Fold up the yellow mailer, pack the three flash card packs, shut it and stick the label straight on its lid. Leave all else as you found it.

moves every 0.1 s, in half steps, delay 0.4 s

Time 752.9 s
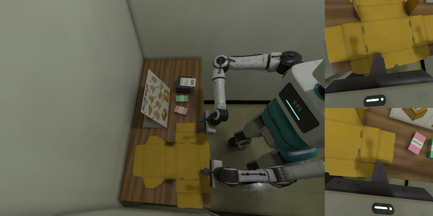C560 R534763355466593510505491599000e563681421 L535762290466592521509481598000e624734280

hold
hold
L502498500
hold
hold
hold
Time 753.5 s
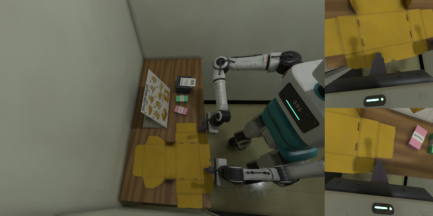C560 R535764356466593511505490599000e563681421 L536763290466592521509481598000e625735280

R500508498 L502512500
R501514496 L504522501
R503514497 L504526501
R503512495 L502524500
R502508486 L502522500500500498500
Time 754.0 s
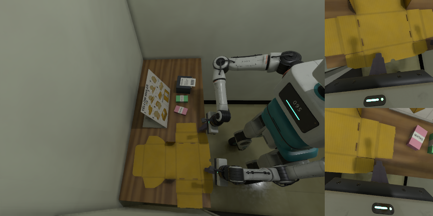C560 R535764355466593511505490599000e563681420 L536763291467592521509481598000e626735280

R499506479
R500504477
R498500483
R498488485
R498474485494498499500
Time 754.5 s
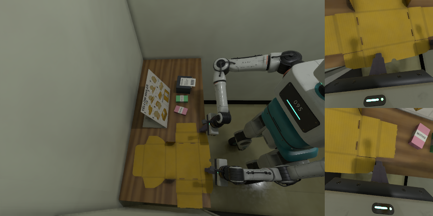C560 R535766354466593512506489599000e563683418 L537765291466592521509481598000e627736280

R497460479490496499500
R499456471484494500500
R497458462475492500500
R498462452469490500500
R496476435469488500500
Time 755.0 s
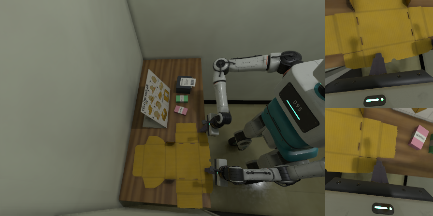C560 R535761352466594510505491599000e562681418 L536765291466592521509481598000e627736280

R498494421473490501500
R498516421479492501500
R496530427484494500500
R497542439490496499500
R497548454494498500500 L502516499
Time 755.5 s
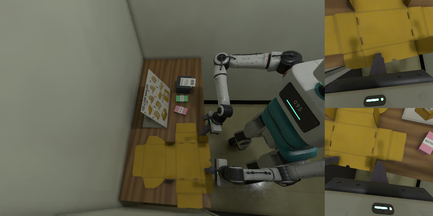C560 R535753337466593484496516599000e563679422 L536765291466592521509481598000e627736280

R499550471 L500496484497498497500
R498544483 L498478460492498498500
R500526494 L493478432485494500500
L490492417480492499500
L489502406478492498500e491494469
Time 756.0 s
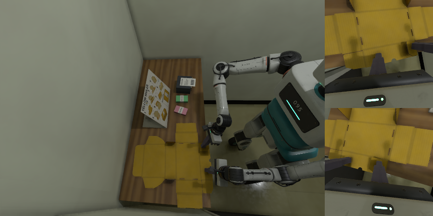C560 R534764324466591477494523597000e563687413 L537764288467592519508482598000e627736280

L489502404477492500500
L489502406477492500500
L489502413477492500500
L493502447485494500500
L496502483
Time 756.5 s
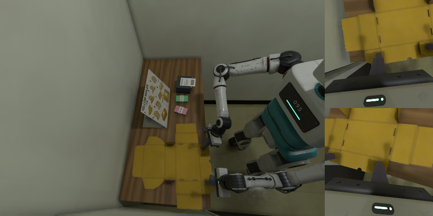C560 R534764323465591476494523597000e563688413 L535762267466594501502499600000e624734271

hold
L498502500
hold
hold
hold
L496504499
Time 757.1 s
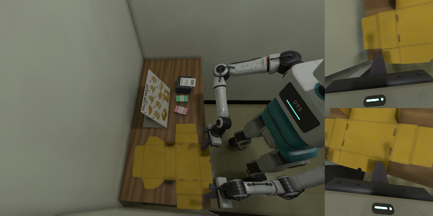C560 R534764323465591476493523597000e563688413 L534762255466593490498510599000e623733266

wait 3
L497512497
L495520495
L496524493
L495522495
L496514507
L497508518
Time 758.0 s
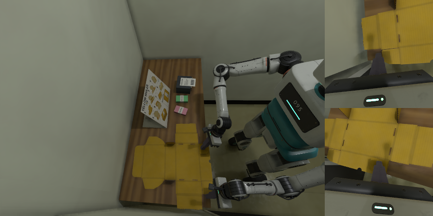C560 R534764323465591476493523597000e563688413 L533764255466593490498510599000e624733266

L497508520
L498504514
L498490514
L498476514504502499500
L497464520510506501500
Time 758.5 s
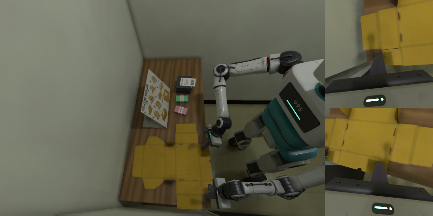C560 R534764323465591476493523597000e563688412 L533766255466593489498511599000e624733267

L497460528516508500500
L497460536523508500500
L498464547529510499500
L498480564532512498500
L497500578527510499500
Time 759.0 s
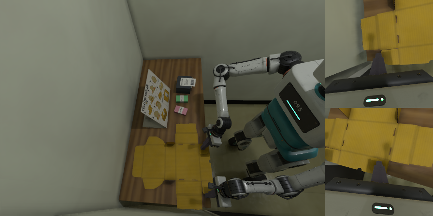C560 R534764323465591477493523597000e563688412 L533758258465594494500506600000e621732266

L499518578521508499500
L500530572516506500500
L500540558511504499500
L498540541506502500500
L499540527
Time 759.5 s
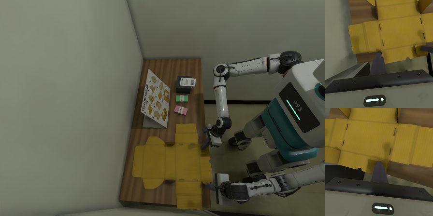C560 R534764323465591476494523597000e563688413 L532753272466593517508485598000e618731272

R501518502 L498532514500500500500
R500490508505502497500 L497494487494498499500
R501460521509504498500 L494452459490496499500
R506444543510504501500 L478442449
R521458561511504499500 L459454458
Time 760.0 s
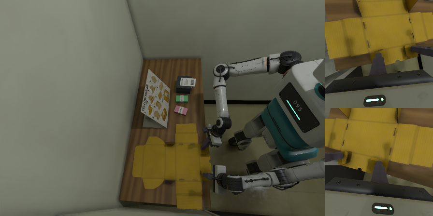C560 R534764323465591476493523597000e563688413 L533763284467591525510478597000e623734277

R550490548504502499500 L438472490504502499500
R573512521496498499500 L425488526510504501500
R565518490494498499500 L434510557
R537512468496498501500 L447528579502500500500
R517508473 L454536589
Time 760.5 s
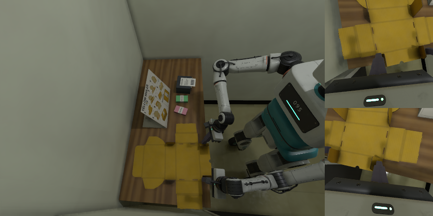C560 R537755333466593484497516599000e563682419 L526753275467592520508482598000e611727272

L460534585
L476522554
R500500500 L491508520
hold
hold
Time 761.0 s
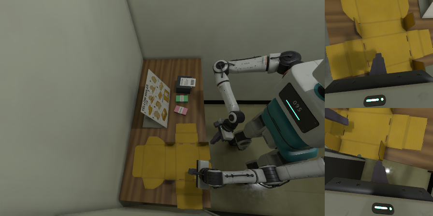C560 R549758330466592480495519598000e563686417 L509759295468592525510477597000e602720281

hold
hold
L502502500
hold
L502500500
hold
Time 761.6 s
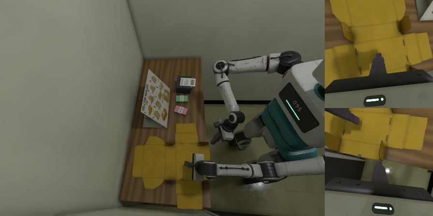C560 R549758330466592480495519598000e564686417 L508760298467591525510477597000e602720282

hold
R499500504 L500524506
R496500507 L503548511
L504548507
L500532502
L502532500
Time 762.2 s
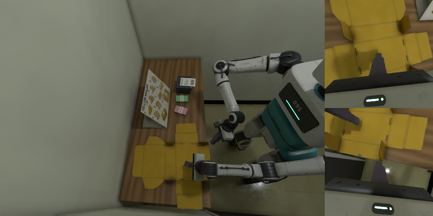C560 R549758330466592480495519598000e564686418 L508761298467591525510477597000e603721282

R494504500 L502534500
R483502502
R473496501500498500500
R469486500500498502500
R465478499499500504500
